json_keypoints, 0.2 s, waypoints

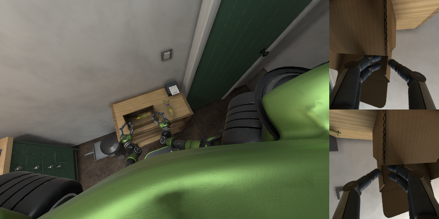R 438 -65 126, 93 33 -15, -34 93 -11, 15, tips 0 -17 145, 12 15 147, -12 15 146. L 428 175 127, 96 -25 -15, 26 96 12, 16, tips 0 18 145, 12 -15 146, -12 -15 146. Base. Camera 87 -19 1027, 38 -13 -92, -33 -95 0
{"right": {"points": [326.3, -104.5, 144.7, 444.2, -81.5, 128.0, 432.2, -49.0, 124.2], "thumb": [0.0, -16.6, 145.2], "index": [11.5, 15.2, 146.8], "middle": [-11.5, 15.3, 146.4]}, "left": {"points": [313.4, 204.2, 144.5, 433.1, 191.9, 128.8, 423.7, 157.6, 124.7], "thumb": [0.0, 17.7, 145.3], "index": [11.5, -15.2, 146.5], "middle": [-11.5, -15.0, 146.5]}, "base": [0.0, 0.0, 0.000]}

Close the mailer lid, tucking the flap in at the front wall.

{"right": {"points": [327.0, -104.3, 144.3, 444.8, -81.2, 127.5, 432.9, -49.0, 123.8], "thumb": [0.0, -16.4, 145.1], "index": [11.5, 14.7, 146.9], "middle": [-11.5, 15.3, 146.5]}, "left": {"points": [313.5, 204.3, 144.4, 433.1, 191.5, 128.7, 424.0, 158.3, 124.7], "thumb": [0.0, 17.2, 145.3], "index": [11.5, -14.7, 146.4], "middle": [-11.5, -15.1, 146.4]}, "base": [0.0, 0.1, 0.000]}
